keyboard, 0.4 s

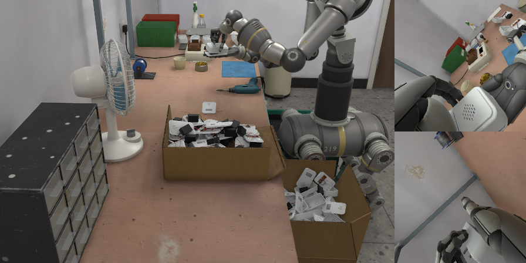R 91 550 1884, -51 -83 -23, -80 55 -22, 24, tips 47 87 62, 22 119 83, 3 129 86, -15 122 81, -33 103 72. L 89 570 1857, -24 96 14, 32 22 -92, 49, tips 13 -6 104, 20 -68 105, 6 -68 105, -8 -36 47, -19 -35 43. Camera 1533, 0 48 88, 100 1 0

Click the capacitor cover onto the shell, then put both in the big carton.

R> x1 little -1 1 -1 L> a1 f3 x15
